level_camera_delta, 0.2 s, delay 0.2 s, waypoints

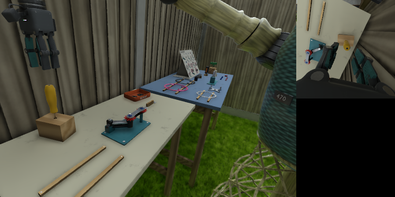R -328 93 491, 0 100 0, -90 0 45, 50. Camera 369, 2 38 93, 100 -6 0

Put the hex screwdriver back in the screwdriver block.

done
